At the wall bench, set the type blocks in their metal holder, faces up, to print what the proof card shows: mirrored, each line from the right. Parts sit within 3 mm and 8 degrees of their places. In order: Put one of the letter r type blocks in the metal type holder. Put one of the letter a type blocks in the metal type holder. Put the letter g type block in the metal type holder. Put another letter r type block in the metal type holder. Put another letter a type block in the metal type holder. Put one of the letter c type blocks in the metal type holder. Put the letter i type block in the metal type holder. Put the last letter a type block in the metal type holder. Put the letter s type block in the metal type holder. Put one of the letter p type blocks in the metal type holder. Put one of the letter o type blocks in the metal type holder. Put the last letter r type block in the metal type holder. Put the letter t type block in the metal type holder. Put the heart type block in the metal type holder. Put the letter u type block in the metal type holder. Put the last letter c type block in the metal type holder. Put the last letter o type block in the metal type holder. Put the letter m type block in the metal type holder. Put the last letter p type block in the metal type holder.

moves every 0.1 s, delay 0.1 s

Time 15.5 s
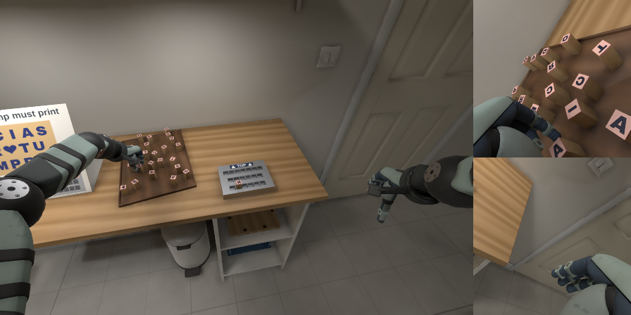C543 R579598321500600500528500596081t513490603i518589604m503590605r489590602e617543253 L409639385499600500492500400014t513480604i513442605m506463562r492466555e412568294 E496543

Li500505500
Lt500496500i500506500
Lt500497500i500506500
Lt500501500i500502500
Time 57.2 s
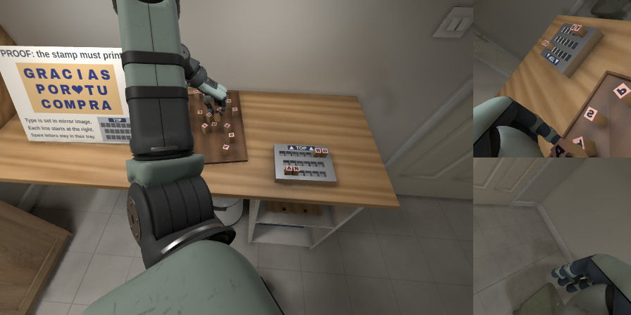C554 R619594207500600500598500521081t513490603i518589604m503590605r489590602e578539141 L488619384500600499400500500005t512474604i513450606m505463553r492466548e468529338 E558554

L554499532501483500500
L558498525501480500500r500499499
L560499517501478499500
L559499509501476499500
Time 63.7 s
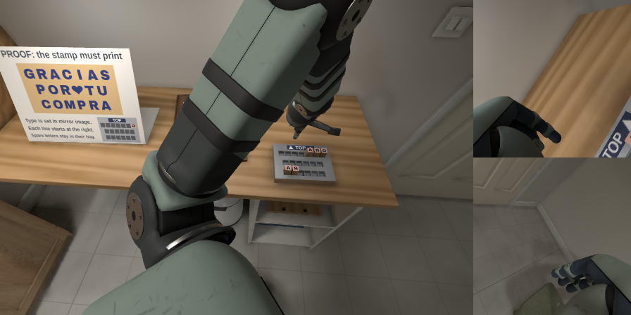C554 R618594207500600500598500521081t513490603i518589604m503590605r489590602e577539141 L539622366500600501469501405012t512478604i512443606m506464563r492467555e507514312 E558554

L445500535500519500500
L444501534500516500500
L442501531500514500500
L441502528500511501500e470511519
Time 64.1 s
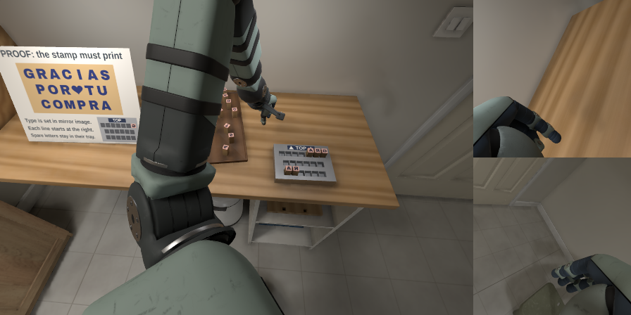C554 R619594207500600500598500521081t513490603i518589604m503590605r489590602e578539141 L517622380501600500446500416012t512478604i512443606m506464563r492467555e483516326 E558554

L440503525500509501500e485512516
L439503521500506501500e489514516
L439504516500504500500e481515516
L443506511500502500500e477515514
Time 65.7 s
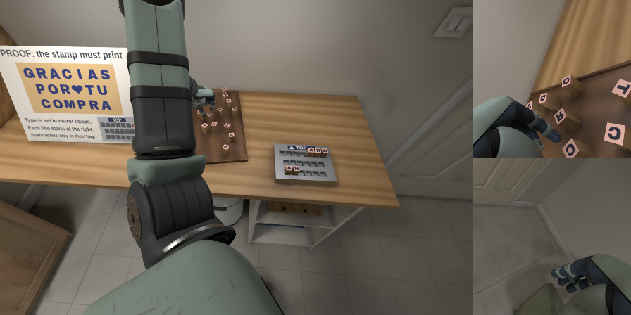C554 R619593207500600500598500521081t513490603i518589604m503590605r489590602e578539141 L473630394500600499436500423014t512480604i512442605m506464563r492467555e469529339 E558554

L499512500
L499509500
L500505499
hold
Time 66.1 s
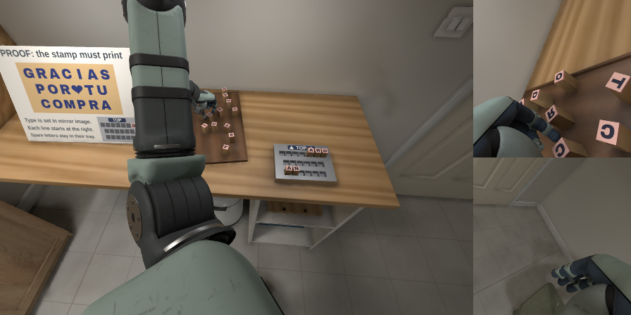C554 R619593207500600500598500521081t513490603i518589604m503590605r489590602e578539141 L473635394500600499436499423014t512480604i512442605m506464563r492467555e469532341 E558554

hold
hold
L499499499
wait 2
L500498498
hold
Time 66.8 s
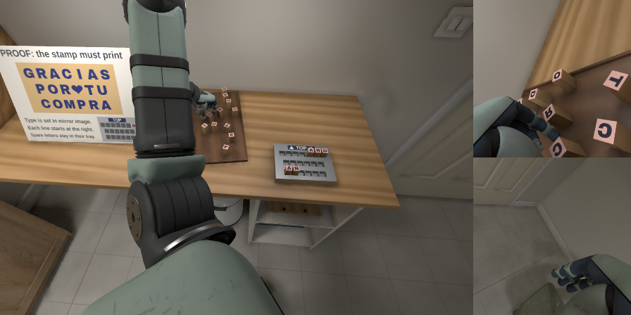C554 R619593207500600500598500521081t513490603i518589604m503590605r489590602e578539141 L473635394500600499436500423014t512480604i512442605m506464563r492467555e468532341 E558554

hold
hold
Lt500497500i500503500
Lt500495500i500504500
Li500504500
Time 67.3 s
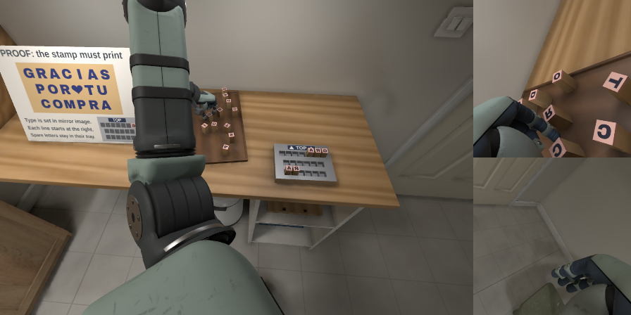C554 R619593207500600500598500521081t513490603i518589604m503590605r489590602e578539141 L473635393500600499436500423013t512479604i512443605m506464563r492467555e469532341 E558554

Lt500496500i500504500
Lt500496500i500504500
Lt500496500i500504500
Lt500499500i500501500
Lt501495498i501506498m500500499r500500499
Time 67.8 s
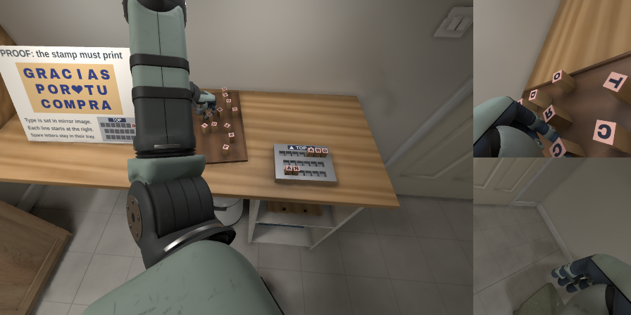C554 R619594207500600500598500521081t513490603i518589604m503590605r489590602e578539141 L473635393500600499436500423006t512474605i513447606m506464563r492467555e469532341 E558554

Lt501489496i502511496m500500497r500500498
Lt501486495i502513495r500500497
L499495499m500500497
L499486499i502512496m500500497r500500498
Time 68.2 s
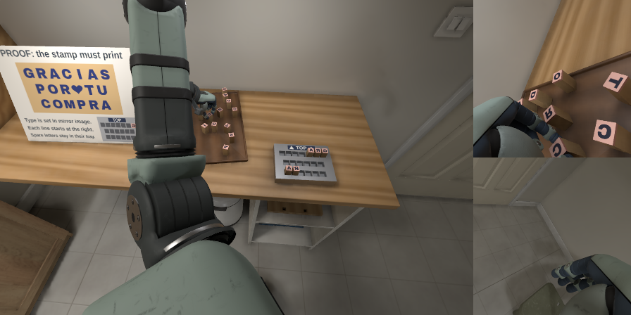C554 R619593207500600500598500521081t513490603i518589604m503590605r489590602e578539141 L473635393500600499436499423004t513473604i513448605m506463560r492467553e469532340 E558554

L499476499r500500498
L500467498m500500497r500500498
L505466496
L514472493500499500500i502513496m500500497r500500498
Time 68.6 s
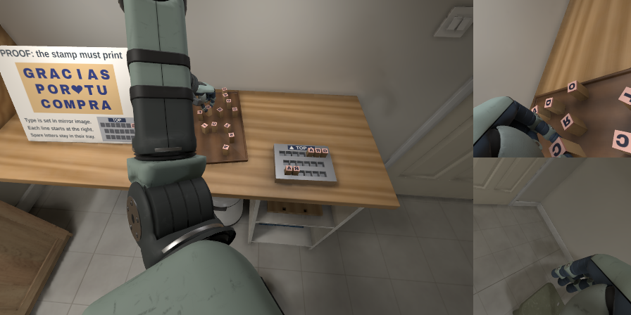C554 R619593207500600500598500521081t513490603i518589604m503590605r489590602e578539141 L474622393500600500436500423004t512473604i513448605m506463556r492467550e471524335 E558554

L527483488
L541492482500499500500
L551498476500499500500t502488496m500499498r500499498
L558500471500498500500
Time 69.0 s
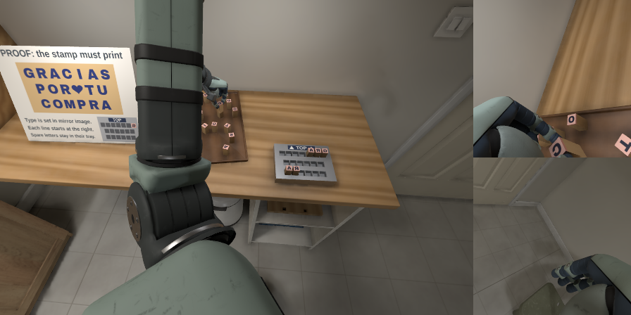C554 R619593207500600500598500521081t513490603i518589604m503590605r489590602e578539141 L487618388500600500437500422004t512473604i513448605m506463555r492466549e479519330 E558554

L561499468500496500500
L561499465500492500500
L560499465500488500500r499499499
L559500465500484500500
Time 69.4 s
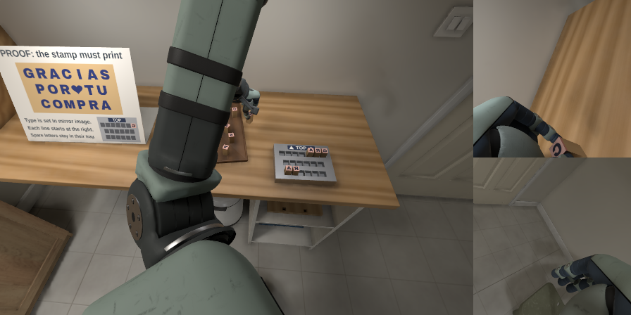C554 R619594207500600500598500521081t513490603i518589604m503590605r489590602e578539141 L512618375500600500444500417005t513473604i513448605m506462553r492465547e498514319 E558554

L559500465500480500500
L558500465500477500500e547510438
L553500467500477499500e525506453
L546499472500478499500e510502472
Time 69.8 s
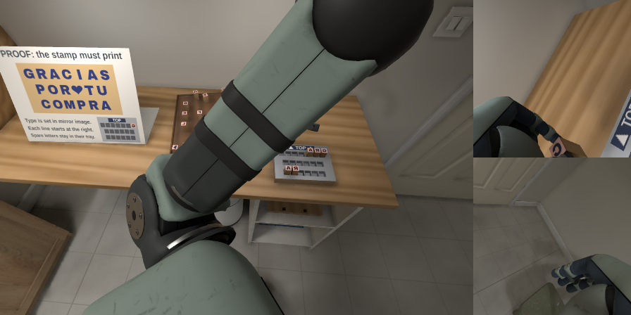C554 R618594207500600500598500521081t513490603i518589604m503590605r489590602e577539141 L537619361498600500470499404005t513473604i513448605m506462553r491465547e521517295 E558554

L535502479500482499500e506503489
L524508486500487499500e507506500
L514510492500492499500e507507505
L506506497500496500500e504505503
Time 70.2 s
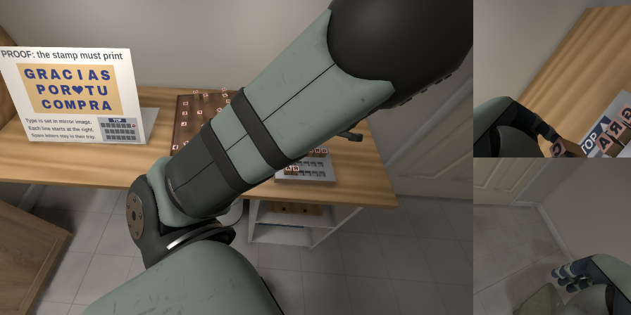C554 R618594207500600500598500521081t513490603i518589604m503590605r489590602e577539141 L551621353500600500494500400005t513473604i513448605m506462553r491465547e525519289 E558554

hold
hold
hold
hold
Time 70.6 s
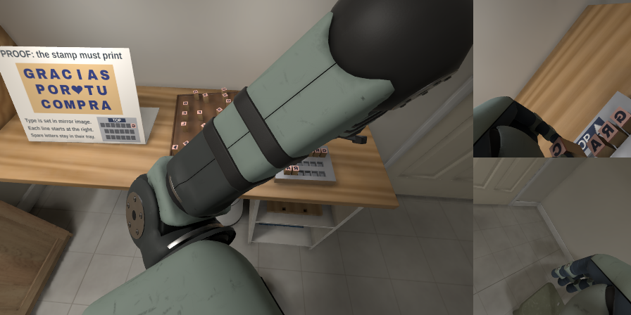C554 R618594207500600500598500521081t513490603i518589604m503590605r489590602e577539141 L552621353499600500495500400005t513473604i513448605m506462553r491465547e526519289 E558554

hold
L499500502
hold
hold
hold
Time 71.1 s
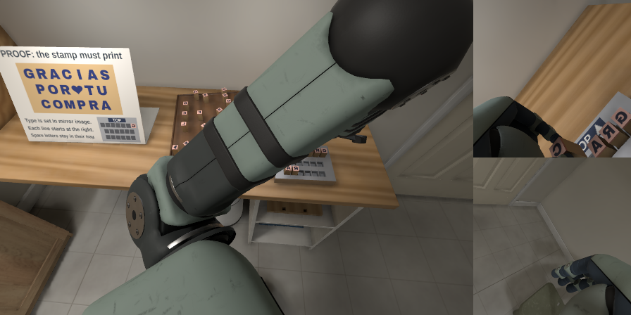C554 R618594207500600500598500521081t513490603i518589604m503590605r489590602e577539141 L552621353499600500495500400005t513473604i513448605m506462553r491465547e526519289 E558554

L498504499502500499500
L498509499503500499500e505505505
L498514499e505507513
L498517500501500500500e504508518
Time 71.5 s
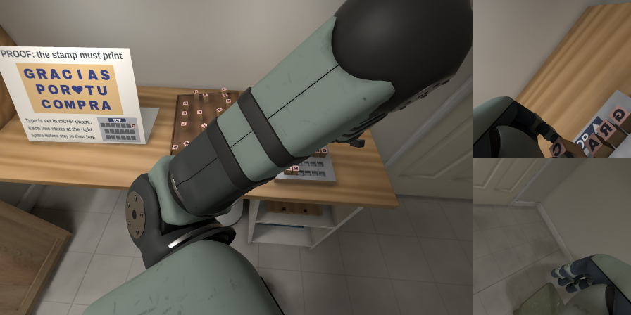C554 R618594207500600500598500521081t513490603i518589604m503590605r489590602e577539141 L552624353500600503495503400005t513473604i513448605m506462553r491465547e527520290 E558554

L499516500e504509516
L499512500e503507513
L499508500
L498507500
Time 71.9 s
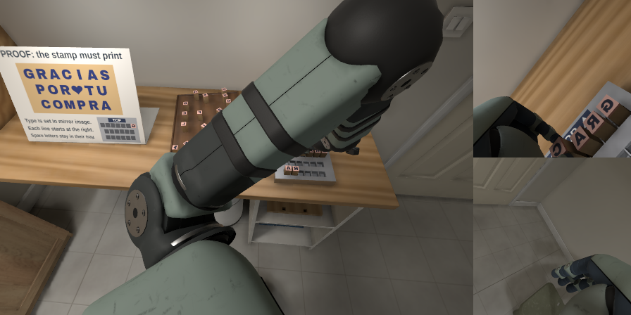C554 R618594207500600500598500521081t513490603i518589604m503590605r489590602e577539141 L551630353500600503495503400005t513473604i513448605m506462553r491465547e528523296 E558554

L498506500
L499505501
L499503501
hold
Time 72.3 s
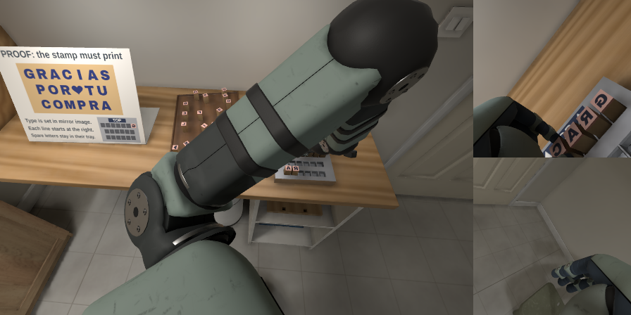C554 R618594207500600500598500521081t513490603i518589604m503590605r489590602e577539141 L551633353500600503495503400005t513473604i513449605m506462553r491465547e529525297 E558554

hold
Lt500494498i501507498
Lt499500500i500501500
Lt500501500i500499500
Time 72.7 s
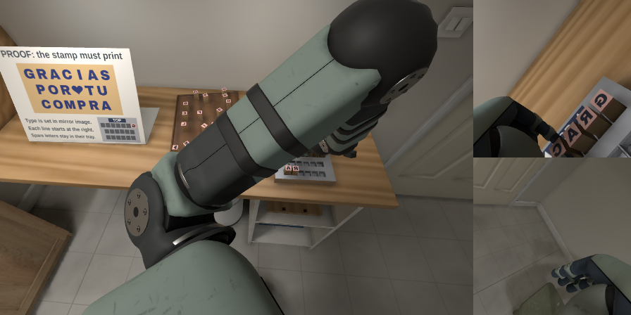C554 R618594207500600500598500521081t513490603i518589604m503590605r489590602e577539141 L551633353500600503495503400006t513474604i513448605m506462553r491465547e529525298 E558554

Li500499500
Lt501500500i500499500
Lt500501500i500499500
Lt500502500i500498500
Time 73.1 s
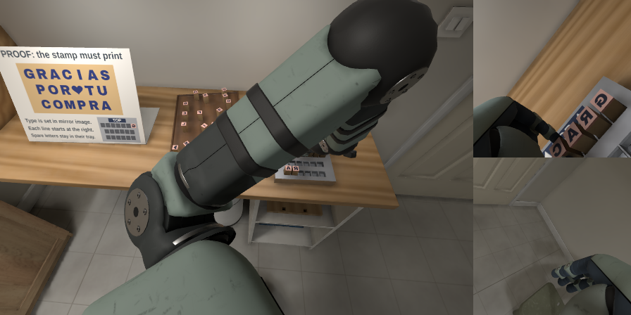C554 R618594207500600500598500521081t513490603i518589604m503590605r489590602e577539141 L551633353500600503495503400008t513475604i513446605m506462553r491465547e529525298 E558554

hold
Li500498500m500500501r500500501
Lm500501505r500501504
L499496500t500501500m500500505r501502505
L499490500i500499500m499500505r501502506
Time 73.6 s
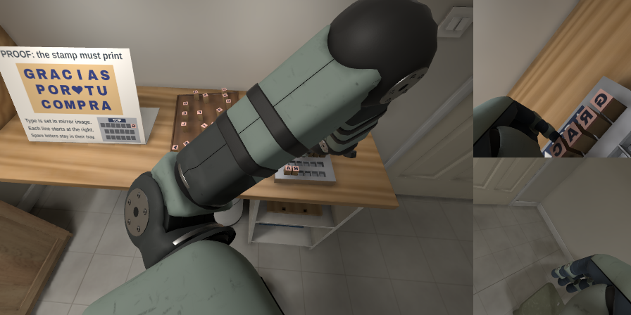C554 R618594207500600500598500521081t513490603i518589604m503590605r489590602e577539141 L551633353500600503495503400010t513477604i513444605m506463556r491465549e529525297 E558554

L499483500m499500502r500500505
L498478500m500500502
L496478502500502500500m500500502
L492483505500506500500r500500501
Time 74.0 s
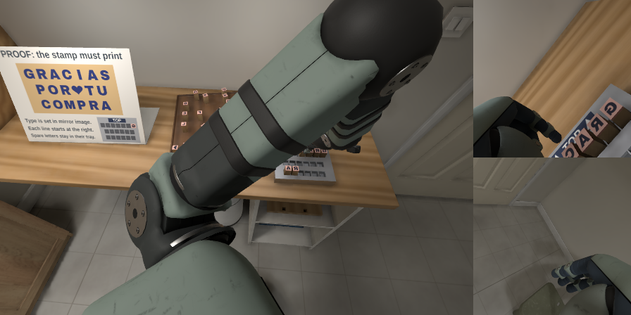C554 R618594207500600500598500521081t513490603i518589604m503590605r489590602e577539141 L551627353500600503495503400012t513477604i513443605m505463559r491466554e526521295 E558554

L487490509500512500500m500500502
L481495514500519500500
L475498517499524500500
L471499519499528500500m500500501
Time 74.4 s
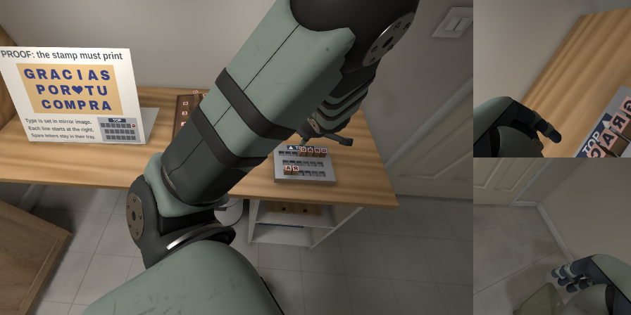C554 R618594207500600500598500521081t513490603i518589604m503590605r489590602e577539141 L547622356500600503478503402012t513478604i513443605m505463561r491466555e518516299 E558554

L469500519500530500500
L467500519500530500500
L467499518500530500500
L466499518500530501500
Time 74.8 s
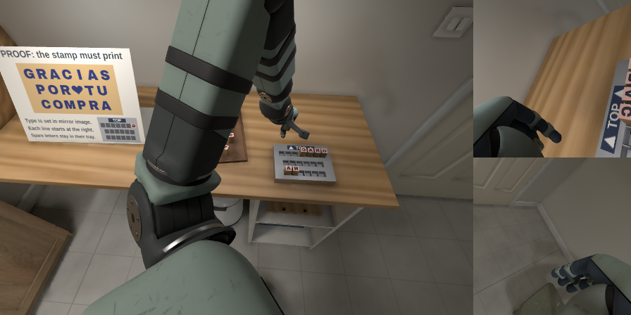C554 R618594207500600500598500521081t513490603i518589604m503590605r489590602e577539141 L533622364501600502437502422012t513478604i513443605m505463562r491466555e492513320 E558554

L465500516500531501500e458511525
L464501515500531500500e473512519
L463500514500531500500e486514518
L462500514500530501500e485515518
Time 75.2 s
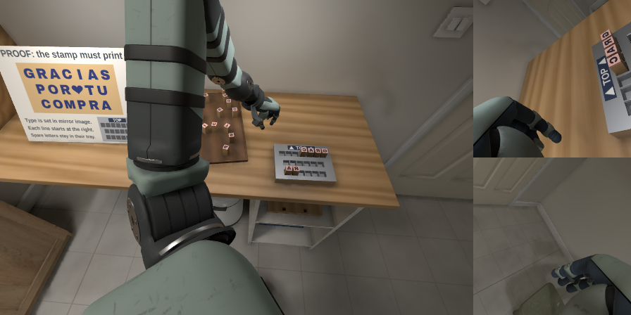C554 R619594207500600500598500521081t513490603i518589604m503590605r489590602e578539141 L521622370502600501412502452012t513478604i513443605m505463562r491466555e480516327 E558554

L460501513500530501500e480517519
L458501512500530500500e476520518
L456502511500530501500e477522517
L455502510500529501500
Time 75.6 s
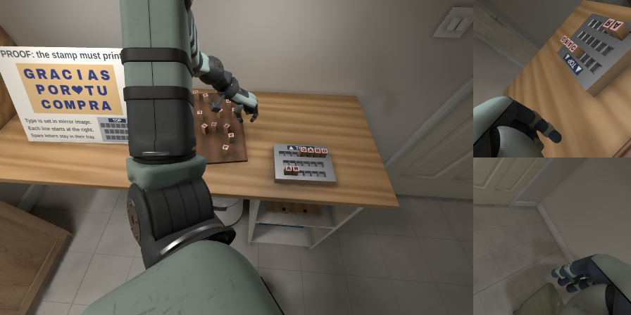C554 R619594207500600500598500521081t513490603i518589604m503590605r489590602e578539141 L502622376501600500400501499012t513478604i513443605m505463562r491466555e470525336 E558554

L454503508500529501500
L452504507500529501500
L452506506500527501500
L456507505500524501500
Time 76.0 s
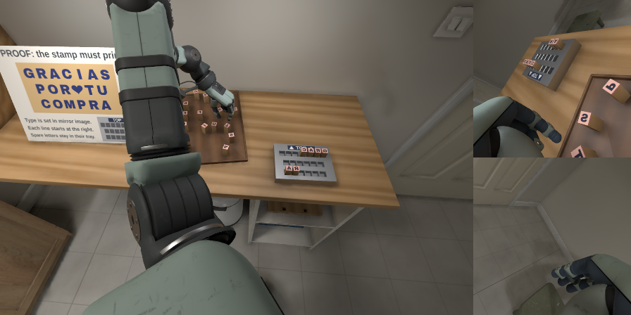C554 R619594207500600500598500521081t513490603i518589604m503590605r489590602e578539141 L483624380500600500408500540012t513478604i513443605m505463562r491466555e459537342 E558554

L464509504500519501500
L474511502500513500500
L485510500500508500500
L494505499
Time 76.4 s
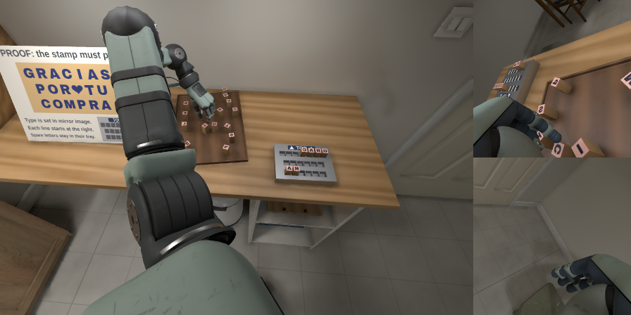C554 R619593207500600500598500521081t513490603i518589604m503590605r489590602e578539141 L470627381500600500420500560012t513478604i513443605m505463562r491466555e454545344 E558554

hold
hold
hold
hold
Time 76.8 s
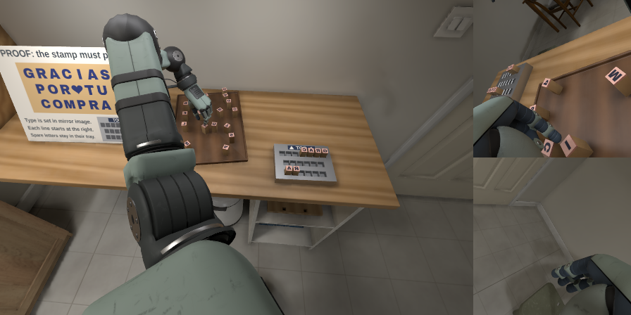C554 R619594207500600500598500521081t513490603i518589604m503590605r489590602e578539141 L468629382500600500422500563012t513478604i513443605m505463562r491466555e453546345 E558554

hold
L500498497
L501498497
hold
hold
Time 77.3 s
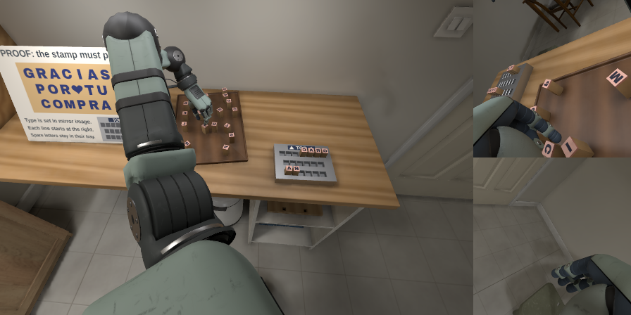C554 R619594207500600500598500521081t513490603i518589604m503590605r489590602e578539141 L469629381500600500422500563012t513478604i513443605m505463562r491466555e454546344 E558554

hold
L503501496t500502500i500498500
L506504494
L505508495500501501500
L502511497
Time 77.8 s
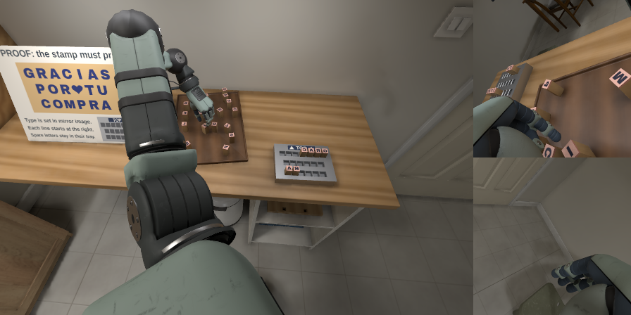C554 R619594207500600500598500521081t513490603i518589604m503590605r489590602e578539141 L470630380500600500422500563014t513479604i513442605m505463562r491466555e455545345 E558554

L500512499500500500500
L499510499
L499505499
hold
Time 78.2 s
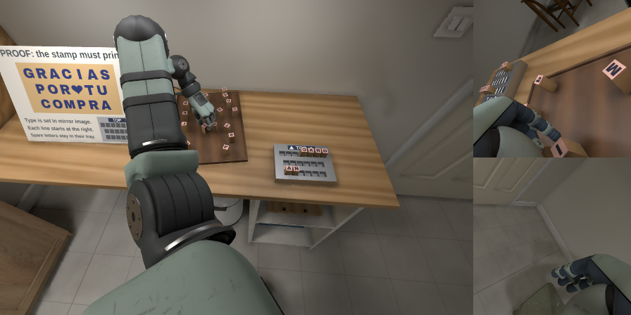C554 R619593207500600500598500521081t513490603i518589604m503590605r489590602e578539141 L471635380499600500422500563015t513479604i513441605m505463562r491466555e457548346 E558554

hold
Lt500499500i500502500
Lt500496500i500505500
hold
Lt500496500i500505500
Lt500497500i500505500
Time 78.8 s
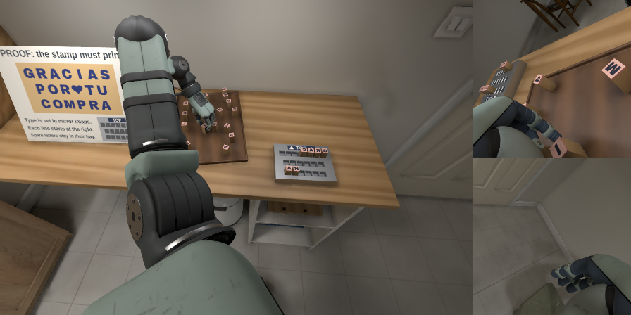C554 R619594207500600500598500521081t513490603i518589604m503590605r489590602e578539141 L471635380499600500422500563010t513477604i513445605m505463562r491466555e457548346 E558554

Lt500497500i500505500
Lt500501500i500501499
Lt500495499i501506498
Lt501490497i502510496m500500497r500500498
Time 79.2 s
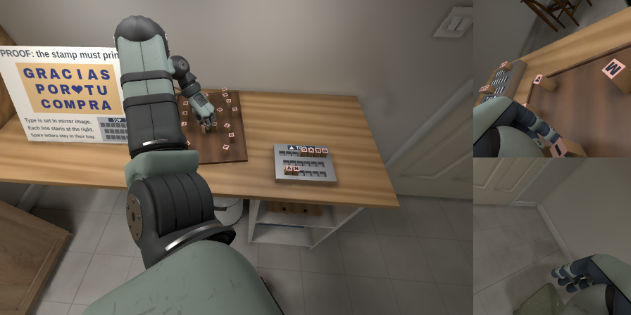C554 R619594207500600500598500521081t513490603i518589604m503590605r489590602e578539141 L471635380499600500422500563007t513475605i513448606m505463562r491466555e457548346 E558554

Lt501485495i502513495
L499498499r500500497
L499490499m500500497
L500481499i502513496r500500498
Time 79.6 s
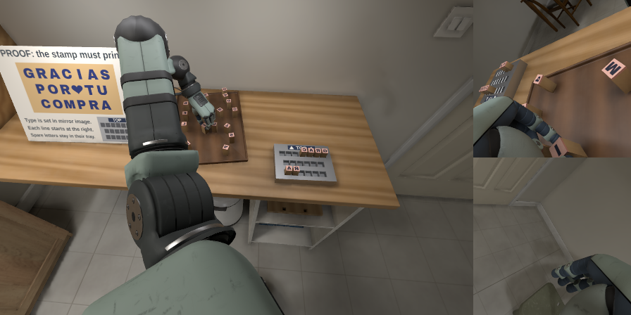C554 R619594207500600500598500521081t513490603i518589604m503590605r489590602e578539141 L470634380499600500422500563005t513474604i513449605m505463559r491466553e456547346 E558554

L500471498m500500497r500500498
L501466498500499500500m500500497r500500498
L508469501500496500500
L518477504500492500500t502488496m500500498r500499498
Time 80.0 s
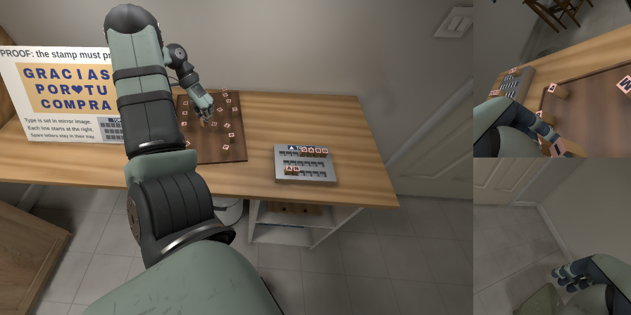C554 R619594207500600500598500521081t513490603i518589604m503590605r489590602e578539141 L471623380499600500422499562005t512473604i513449605m506463556r491466550e455540342 E558554

L530487506500486500500m500500498r500499498
L540495508500480500500
L546498507500475499500
L549499506500472499500m500499499r500499499
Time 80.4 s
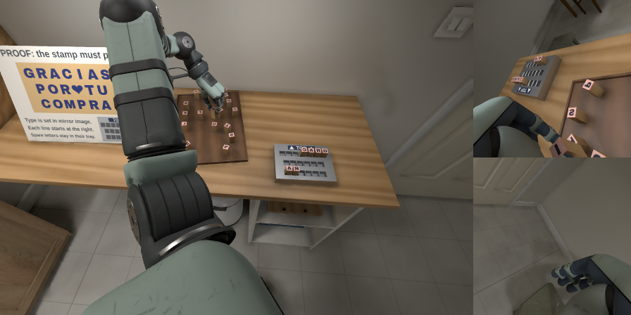C554 R619594207500600500598500521081t513490603i518589604m503590605r489590602e578539141 L485618383499600500409499542005t513474604i513449605m506463554r491465548e461534341 E558554

L548498503500471499500
L546499500501470500500
L543499497501470500500
L541499495500470500500e522480485
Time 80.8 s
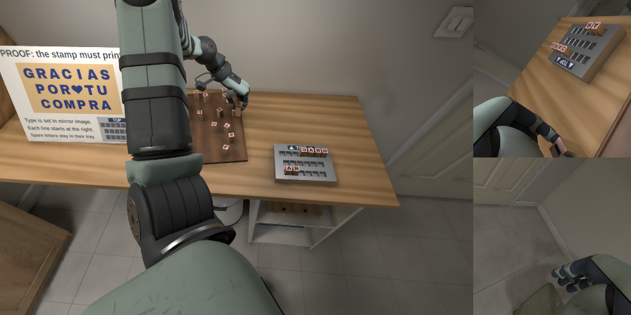C554 R619594207500600500598500521081t513490603i518589604m503590605r489590602e578539141 L503618385499600499400500507005t513474604i513449605m506462553r491464548e469528338 E558554

L539498492500470499500
L537498490501470499500
L535499487501470500500
L534499485500470500500
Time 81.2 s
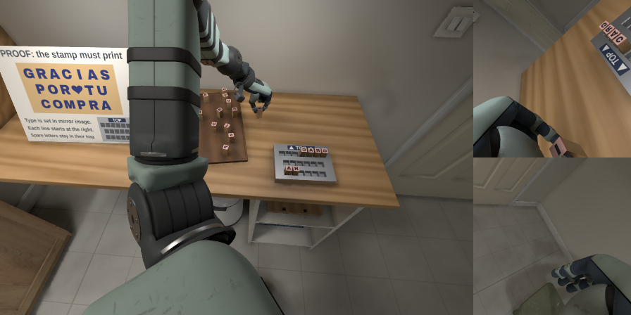C554 R619594207500600500598500521081t513490603i518589604m503590605r489590602e578539141 L521618382500600499409499458005t513474604i513449605m506462553r491464548e482518329 E558554

L531499482500470499500
L529499479501470499500
L527499476501470500500
L525500473500470500500
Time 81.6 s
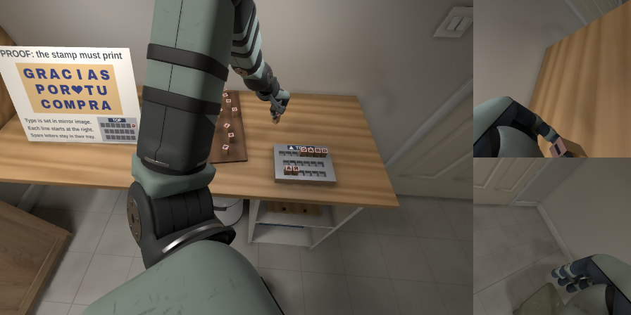C554 R619594207500600500598500521081t513490603i518589604m503590605r489590602e578539141 L533618376500600500431500428005t513474604i513449605m506462553r491464548e494514321 E558554

L522500470499470499500
L519500467499470499500
L514499467500473500500
L510500469500476500500
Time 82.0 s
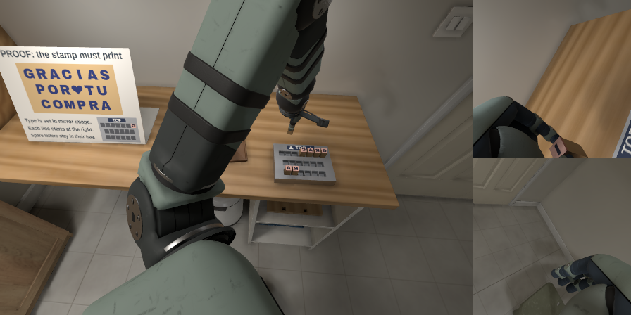C554 R618594207500600500598500521081t513490603i518589604m503590605r489590602e577539141 L542618364500600499468499405005t513474604i513449605m506462553r491464548e511513305 E558554

L506506476500482500500
L503511484500488500500
L501509492
hold
